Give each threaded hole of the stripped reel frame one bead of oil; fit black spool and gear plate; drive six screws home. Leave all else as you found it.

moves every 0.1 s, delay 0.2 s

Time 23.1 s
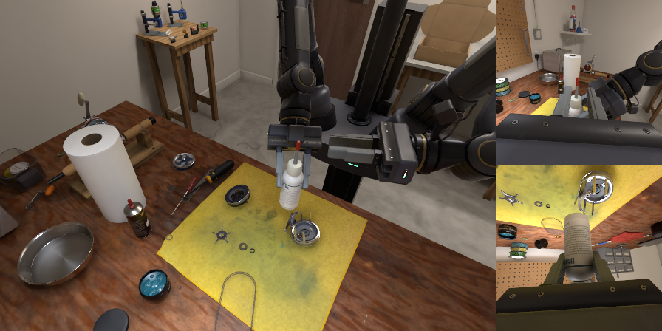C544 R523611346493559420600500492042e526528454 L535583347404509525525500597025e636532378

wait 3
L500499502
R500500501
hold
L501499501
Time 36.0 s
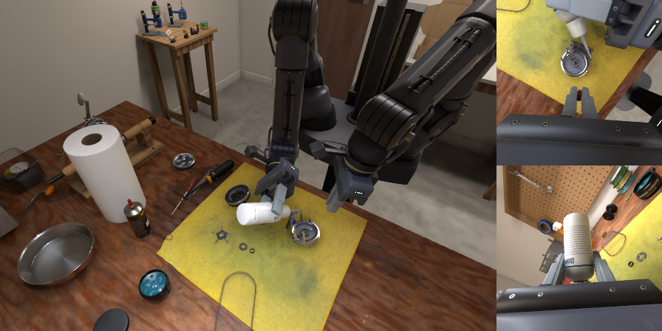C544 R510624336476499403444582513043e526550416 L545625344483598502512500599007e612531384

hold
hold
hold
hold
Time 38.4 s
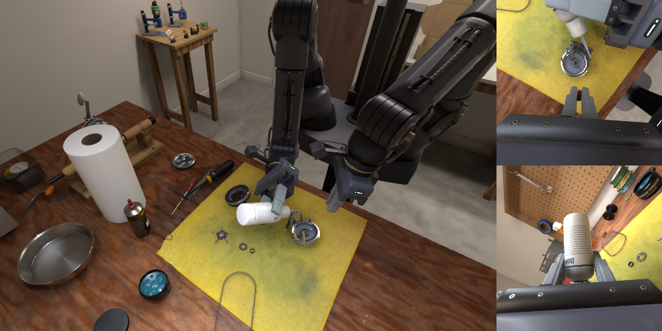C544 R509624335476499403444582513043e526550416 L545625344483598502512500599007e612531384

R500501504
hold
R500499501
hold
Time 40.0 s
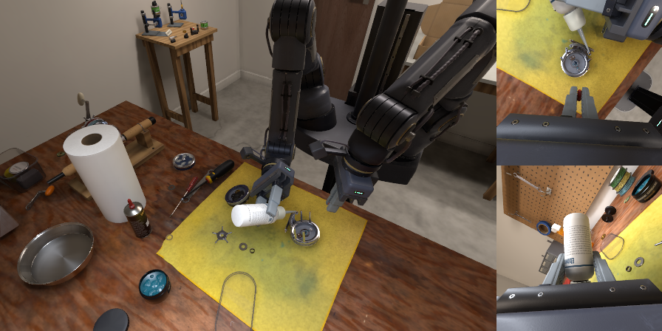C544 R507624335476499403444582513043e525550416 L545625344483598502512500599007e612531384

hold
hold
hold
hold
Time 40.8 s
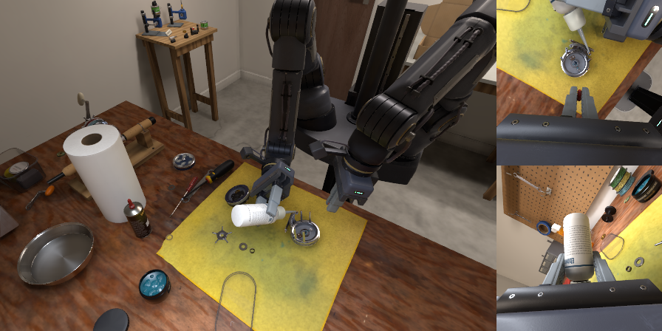C544 R507624335476499403444582513043e525550416 L545625344483598502512500599007e612531384

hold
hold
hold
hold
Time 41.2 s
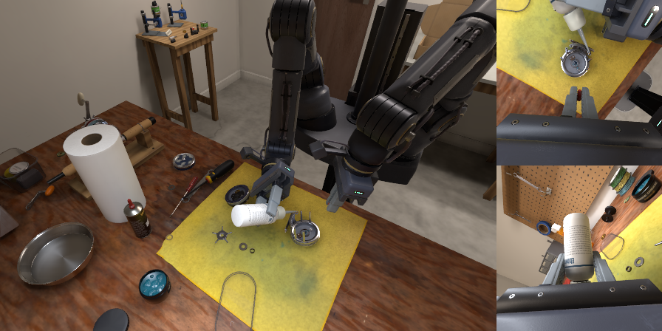C544 R507624335476499403444582513043e525550416 L545625344483598502512500599007e612531384

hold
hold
R498498495
R496498488
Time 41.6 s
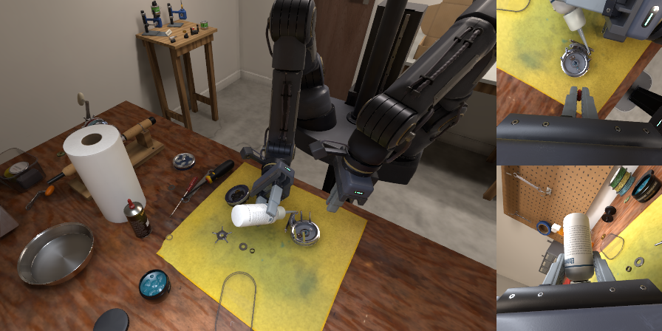C544 R507624335476499403444582513043e525550416 L545625344483598502512500599007e612531384

R494498485
R494498485
R495497486
R496498488
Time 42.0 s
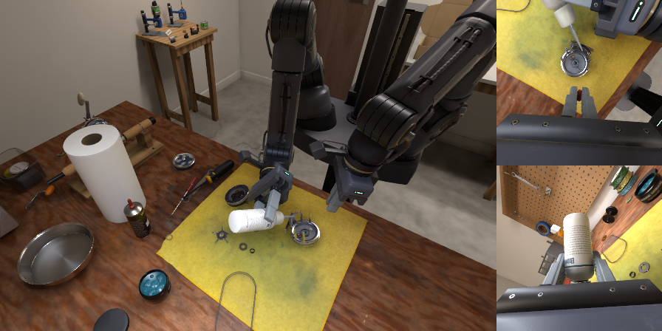C544 R506624331476499403445582513043e525551415 L545625344483598502512500599007e612531384

R497500495
R499501501
R500500503
hold
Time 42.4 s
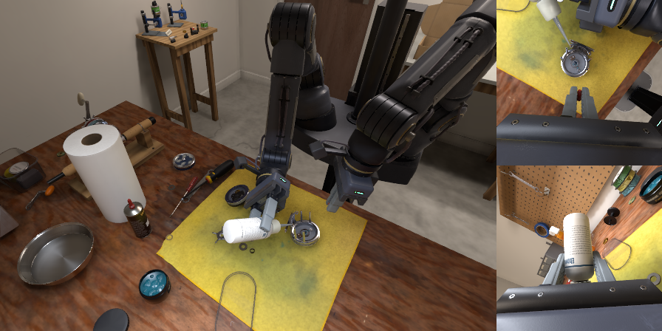C544 R504624326476499403445582513043e524553414 L545625344483598502512500599007e612531384

R500499502
hold
hold
hold
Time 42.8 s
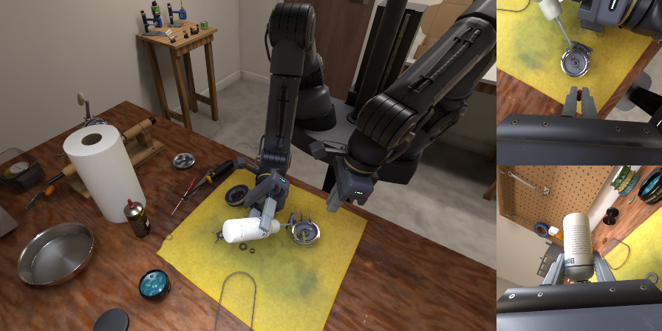C544 R503624326476499403445582513043e524553414 L545625344483598502512500599007e612531384

hold
hold
hold
hold
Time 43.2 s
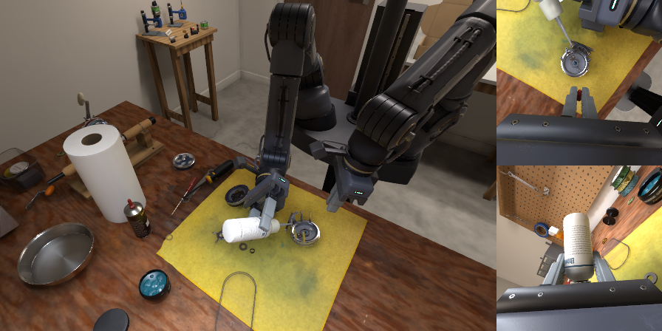C544 R503624326476499403444582513043e524553414 L545625344483598502512500599007e612531384

hold
hold
hold
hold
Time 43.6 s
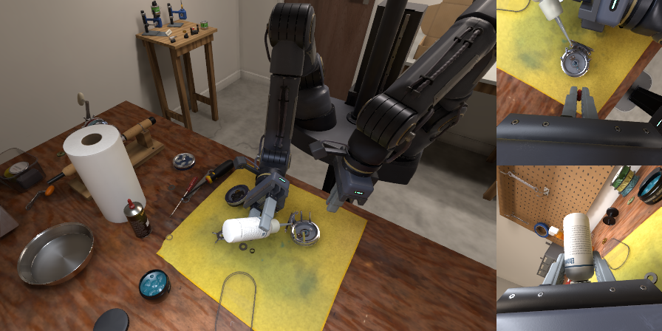C544 R503624326476499403444582513043e524553414 L545625344483598502512500599007e612531384

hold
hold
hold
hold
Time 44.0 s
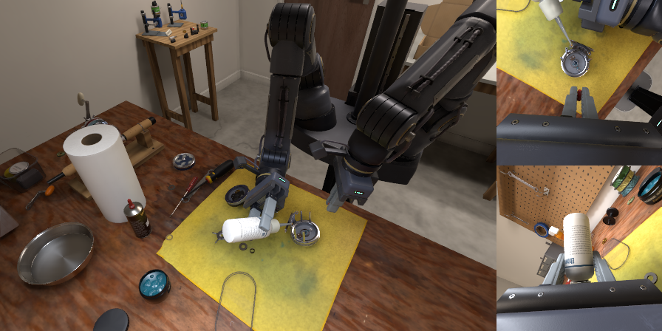C544 R503624326476499403444582513043e524553414 L545625344483598502512500599007e612531384

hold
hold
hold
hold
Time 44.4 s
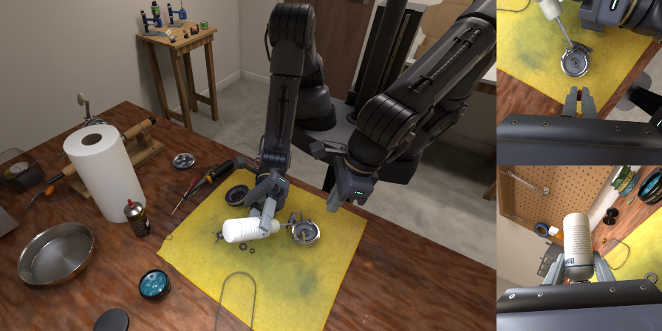C544 R503624326476499403444582513043e524553414 L545625344483598502512500599007e612531384

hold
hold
R501498500
R503497494
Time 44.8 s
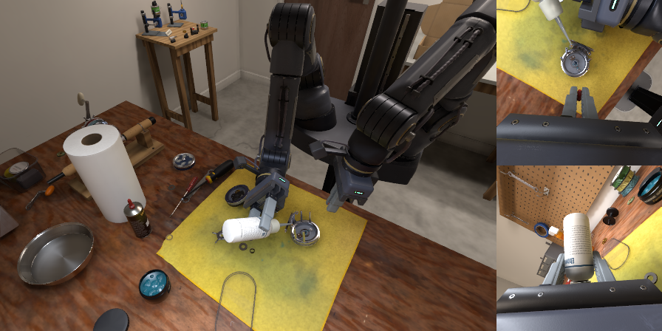C544 R503624326476499403444582513043e524553414 L545625344483598502512500599007e612531384

R506495489
R504498493
R501500501
hold
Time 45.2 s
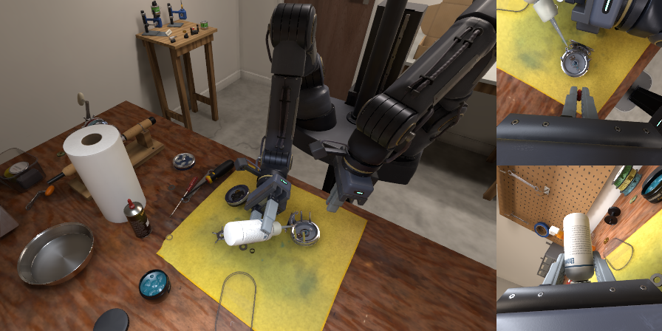C544 R504623324476499403445582513043e525553413 L545625344483598502512500599007e612531384

hold
hold
hold
hold
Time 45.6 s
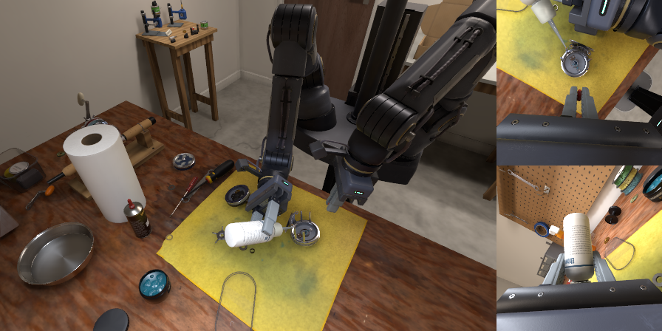C544 R505624324476499403445582513043e525553413 L545625344483598502512500599007e612531384

hold
hold
hold
hold
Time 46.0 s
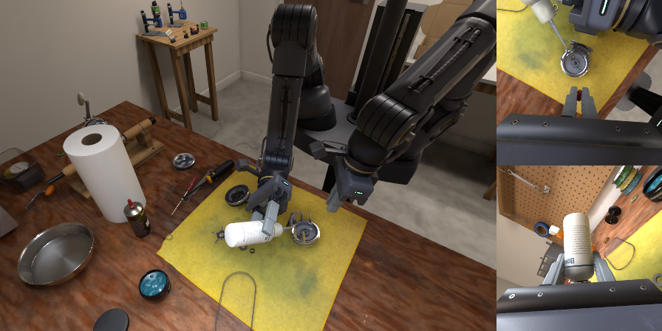C544 R505624324476499403444582513043e525553413 L545625344483598502512500599007e612531384

hold
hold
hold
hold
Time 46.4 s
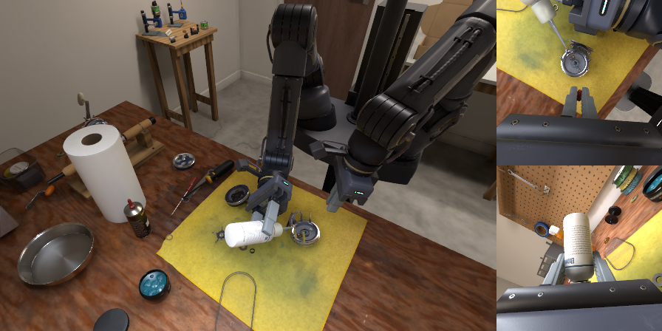C544 R505624324476499403444582513043e525553413 L545625344483598502512500599007e612531384

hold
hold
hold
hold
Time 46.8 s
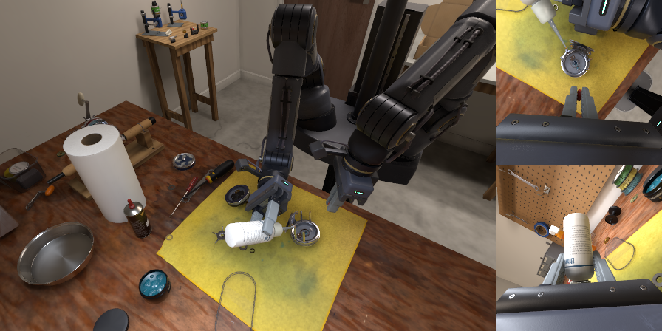C544 R505624324476499403444582513043e525553413 L545625344483598502512500599007e612531384

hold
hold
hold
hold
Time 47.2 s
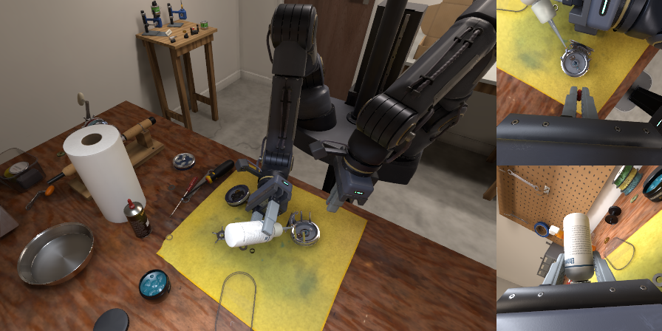C544 R505624324476499403444582513043e525553413 L545625344483598502512500599007e612531384

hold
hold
R501499501
R505498498
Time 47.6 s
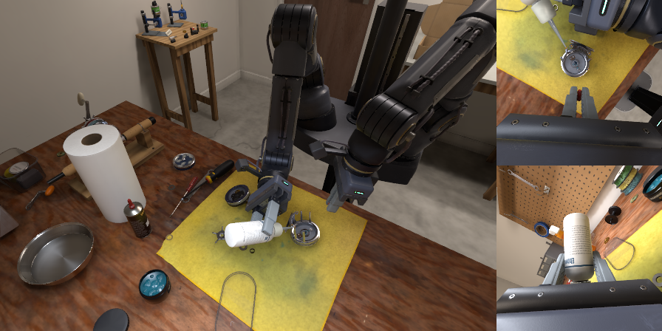C544 R505624324476499403444582513043e525553413 L545625344483598502512500599007e612531384

R510496494
R512495492
R511496493
R506498498
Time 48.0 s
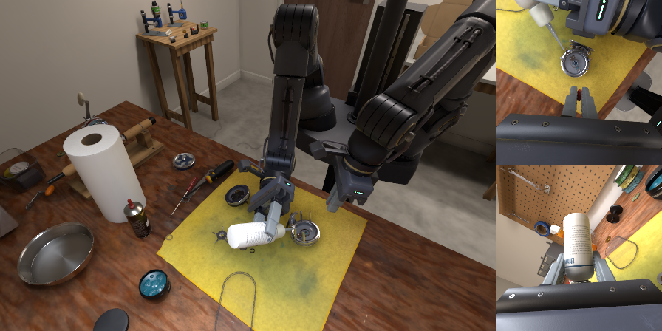C544 R507623322476499403444582513043e527553413 L545625344483598502512500599007e612531384

R501500503
hold
R500500502
hold
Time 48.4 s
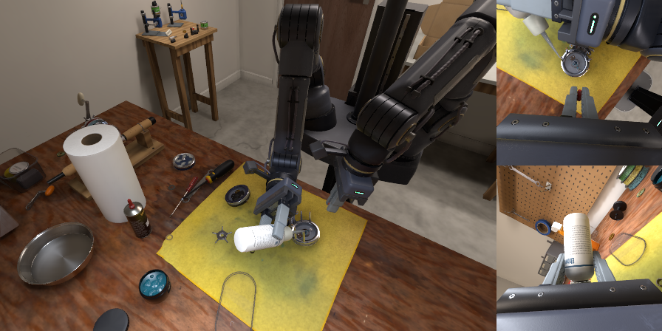C544 R509623321476499403445582513043e528553412 L545625344483598502512500599007e612531384

hold
hold
hold
hold
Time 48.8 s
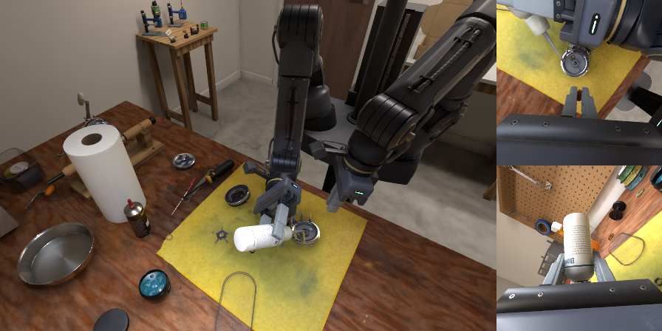C544 R509623321476499403444582513043e528553412 L545625344483598502512500599007e612531384

hold
hold
hold
hold
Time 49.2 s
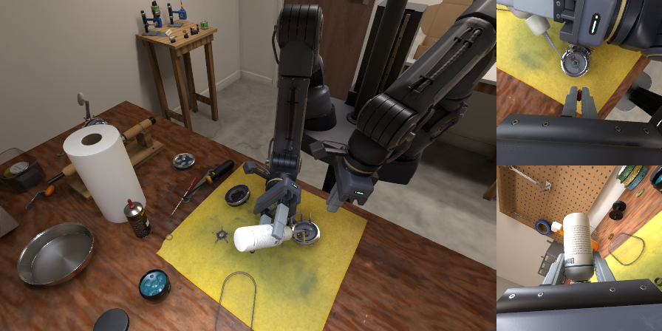C544 R509623321476499403444582513043e528553412 L545625344483598502512500599007e612531384

hold
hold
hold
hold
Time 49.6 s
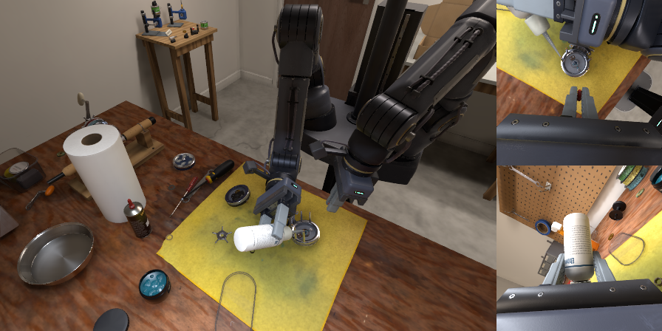C544 R509623321476499403444582513043e528553412 L545625344483598502512500599007e612531384

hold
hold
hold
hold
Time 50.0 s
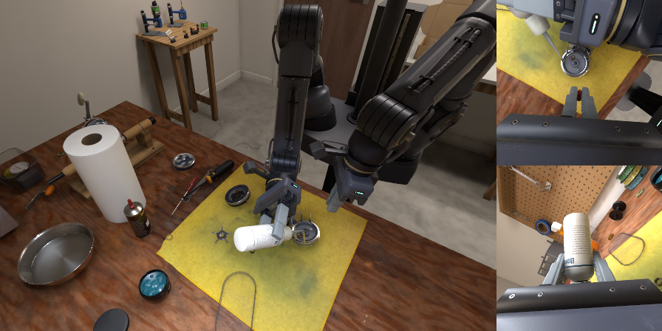C544 R509623321476499403444582513043e528553412 L545625344483598502512500599007e612531384

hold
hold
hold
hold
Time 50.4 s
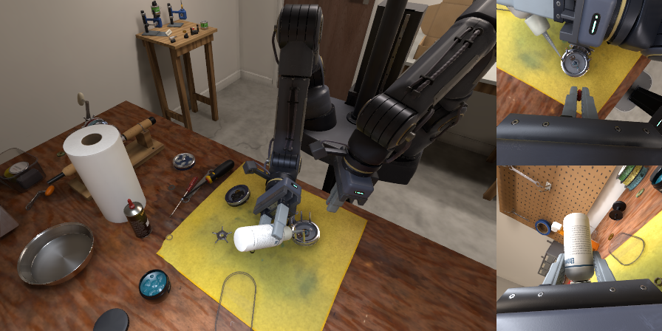C544 R509623321476499403444582513043e528553412 L545625344483598502512500599007e612531384

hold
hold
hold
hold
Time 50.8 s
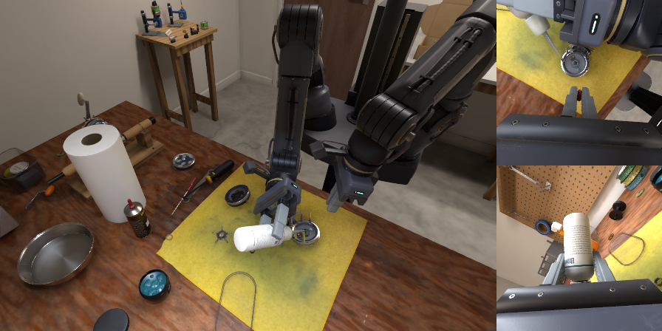C544 R509623321476499403444582513043e528553412 L545625344483598502512500599007e612531384

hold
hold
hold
R496502499503499494500
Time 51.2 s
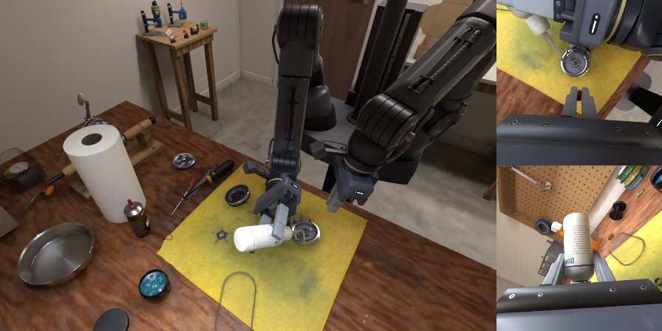C544 R509623321476499403444582513043e528553412 L545625344483598502512500599007e612531384

R492505497506499488500
R491507497508499485500
R492507497508499484500
R491507496508500485500
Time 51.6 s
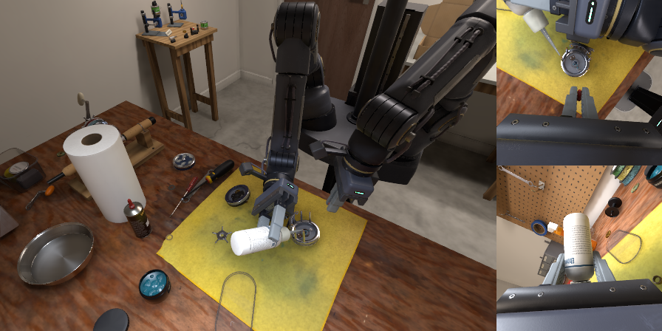C544 R507624320477505403452586516043e526552414 L545625344483598502512500599007e612531384

R491506496508500485500
R492506497508501485500
R492506498508501486500
R496504499505501491500
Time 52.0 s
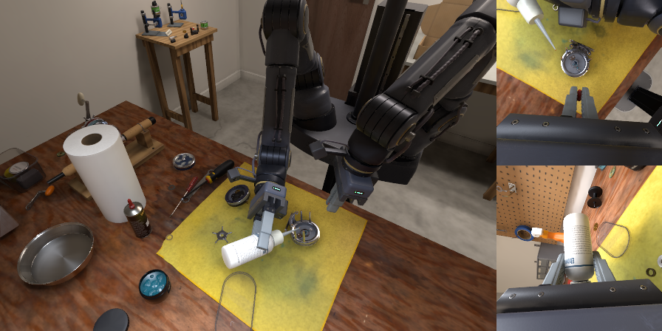C544 R504628318481522404473592527043e520550418 L545625344483598502512500599007e612531384

R499500500
hold
hold
R501480503500500498500e498490512 L509480497
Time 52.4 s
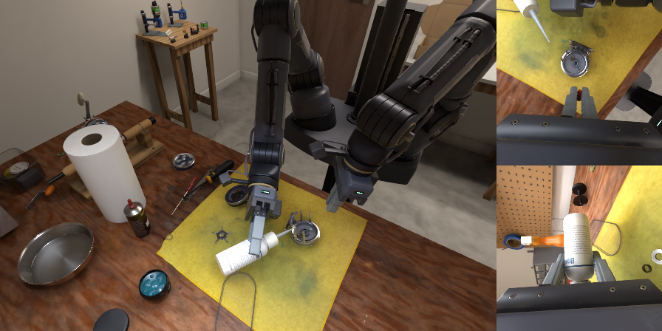C544 R501630317484532407486593534043e516550420 L545625344483598502512500599007e612531384

R503463505500502495500e500480523 L518460493
R506464508500504489500e500481524 L522450492
R509481510500505485500 L521454492500500501500
R508490510500505483500 L514458493502501507500
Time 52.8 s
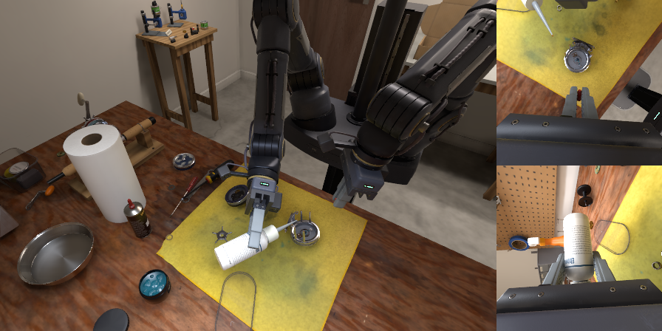C544 R501622318484533407490593535043e516545426 L549617342482598502512500599007e617529385

R508494511500505482500 L508464496503502514500
R508495512500506482500 L502473499504502518500
R508496512500506482500 L497480502504502520500
R509497511500506482500 L494485503504502521500
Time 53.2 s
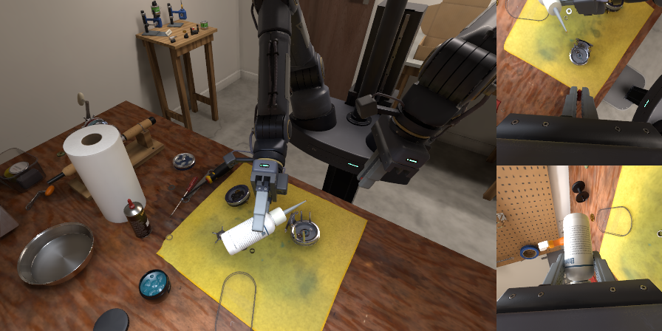C544 R505616322485537408516592535043e515541433 L555599339472596504513499599007e629527388

R508498512501507482500 L493486503505502521500
R508497512501507483500 L493488504505503521500
R509497512501507483500 L492489505505503522500
R508496511501507483500 L492490505505502522500
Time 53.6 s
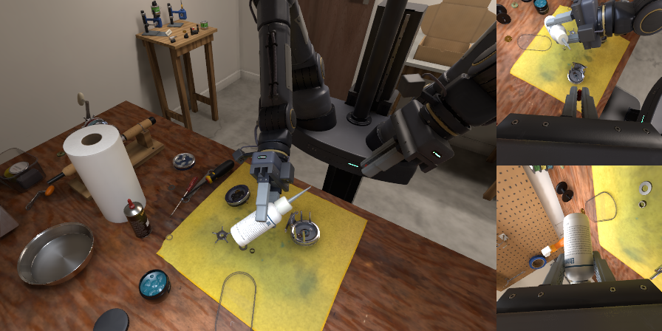C544 R508615326487542410543584532043e515538438 L553592340445583512517497599007e638527389

R508497512501507483500 L492490504504501522500
R507497512501508483500 L491490504503501522500
R508497512501508483500 L491490505504501522500
R509496511501508484500 L491490505504502521500
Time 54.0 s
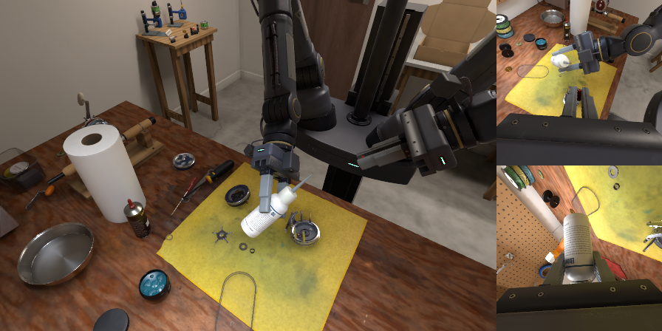C544 R512614331489546412567569528043e515536442 L549587341422560519521497598007e642528388

R509497511501508483500 L490490505503502521500
R508497512501508484500 L489491505503501520500
R507497512501509484500 L485493506504501519500
R508496512501509484500 L475499508503501514500
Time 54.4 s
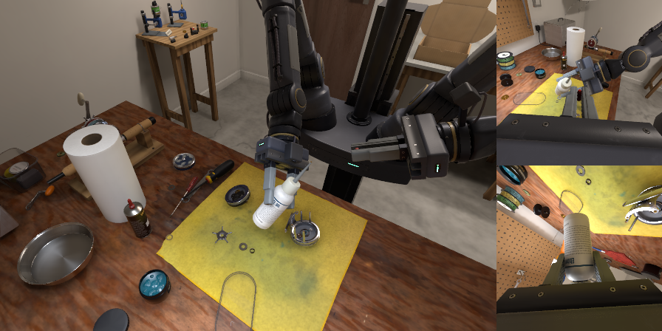C544 R516613336490551414585549519043e516533446 L545584343408532523524499597007e642529385

R508497512502509484500 L467505510501500509500
R507497512502509484500 L475505509500500505500
R508497512502509484500
R509497512502510484500
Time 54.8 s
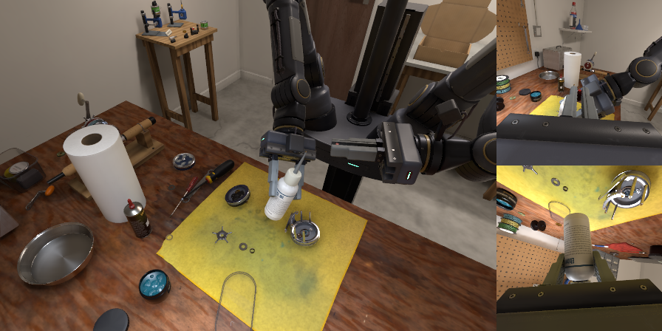C544 R519612341492555417596526508043e519531450 L535583346404510525525500597007e637533377

R508496511501510485500 Le497499502
R505498507501506491500
hold
R501499501
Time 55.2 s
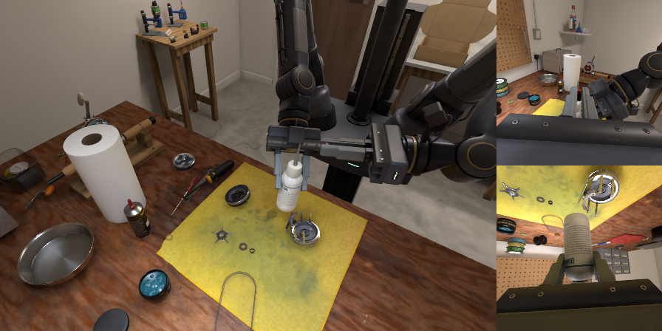C544 R522611345493559419600503494043e524528454 L533584346404509525525500597007e635533376

hold
R500499501499500500500
R500499501
hold
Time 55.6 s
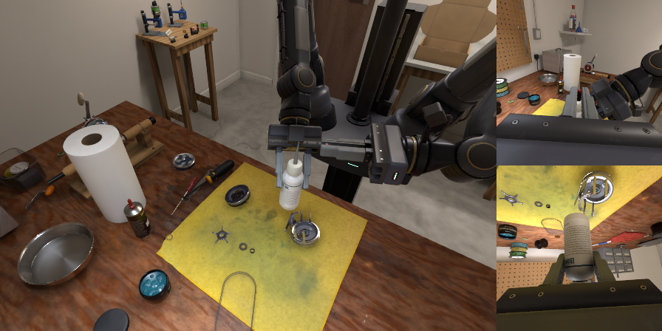C544 R523611346493559420600500492043e526528454 L533584346404509525525500597007e635533377

hold
hold
R500499501500500500504 L490491503498500500504
L480483505497500500500
R500499502 L477485507497500500500
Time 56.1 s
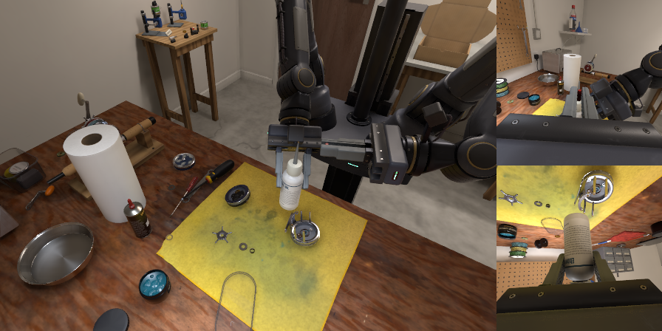C544 R523611346493559419600500492043e524528454 L533584346404509525525500597007e635533377

L479492507498500500500
L483500505
L488504504
R501499501500500500504 L495503502
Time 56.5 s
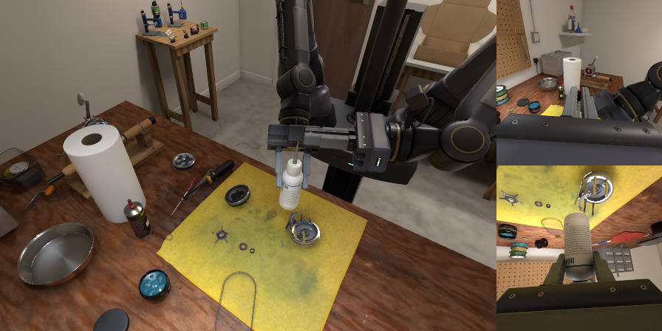C544 R522611346493559419600500492042e525528455 L524579348404510525526504597007e632532377

L499501502
hold
R500499501
L500500501499500500490
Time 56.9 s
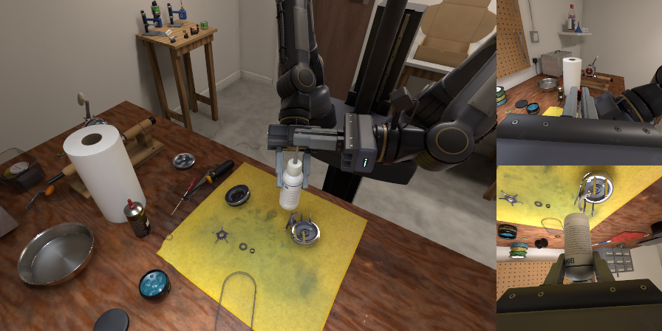C544 R523611346493559420600500492042e525528455 L520580349404510525526504597006e630533376

L500502501
L500504501
L501505501
L501506501
L501508501
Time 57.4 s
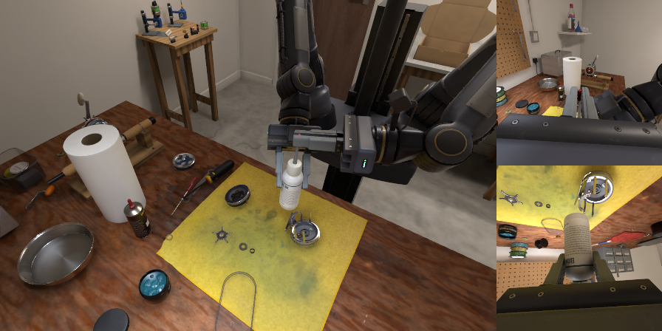C544 R522612346494559420600500492042e525528454 L520581349404510525526505597006e629533375

L501511501
L501513500
L501516501500500498500
L501518501
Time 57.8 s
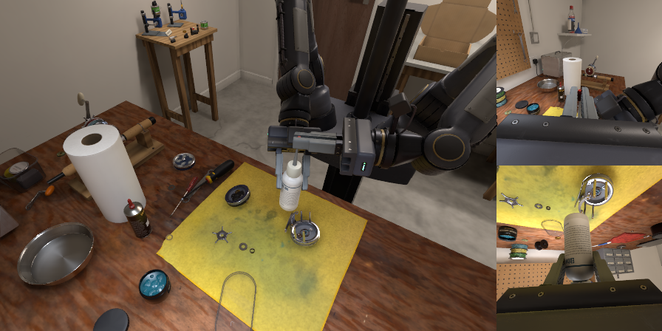C544 R523613346494560420600500492042e524528454 L520582349404508525526505597006e629534374

L501518501
L501512500
L500506501
L501502501
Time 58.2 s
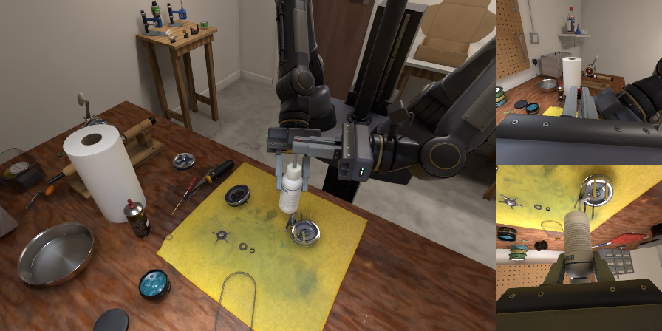C544 R523613345494560420600500492043e524528453 L520585349404507526526505596007e628535373

L501500501
hold
hold
hold
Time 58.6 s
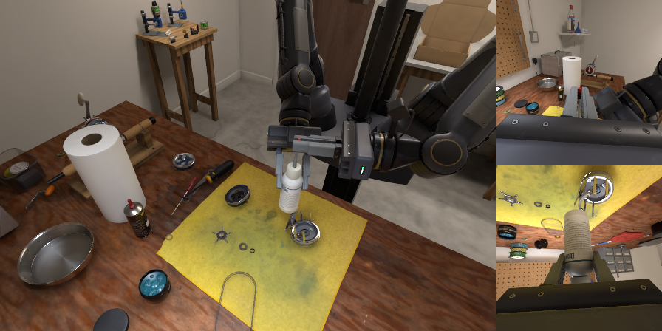C544 R522612345493559420600500492042e525528454 L520584349404508525526505596006e629534374

L501503500500500499516
hold
hold
hold
hold
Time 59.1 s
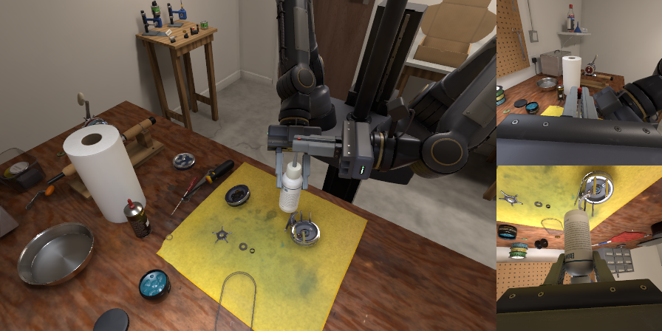C544 R522612345493559420600500492042e525528454 L520584349404509526526505596006e629535374

L500499502
L508498500
L521497496
L531497493
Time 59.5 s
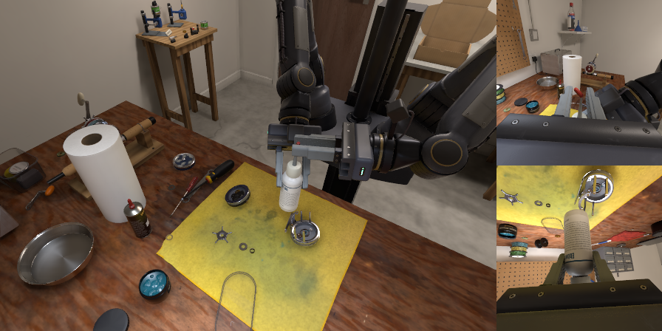C544 R522611346493559419600500492042e525528455 L520584349404509525526505596022e628535374

L534497492
L527497494
L513498498
hold
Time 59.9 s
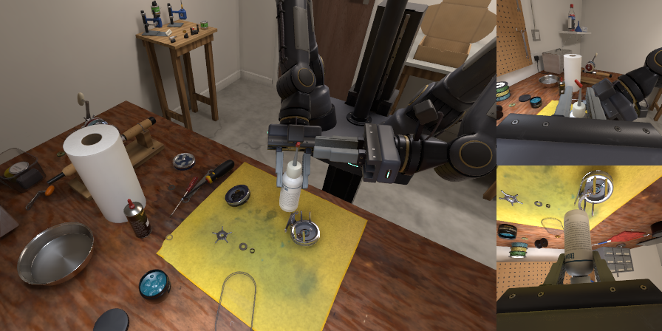C544 R523611346493559419600500492042e525528455 L532584346404509525526505597022e635533376

hold
hold
L498498502507499498500
L496498502515498497500
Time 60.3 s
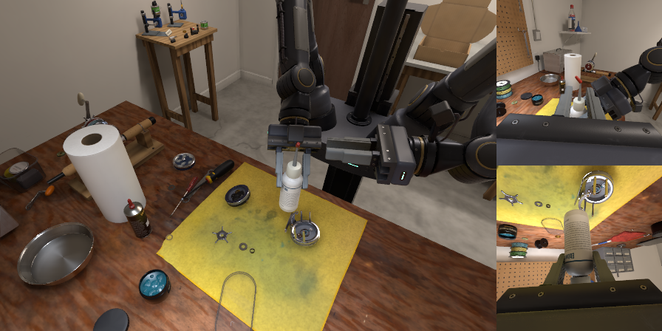C544 R522611346493559420600500492042e525528454 L535583345404509525526505596022e636533377

L496498502517498496500
L496499502517499496500
L496498502517499496500
L496498502518498496500
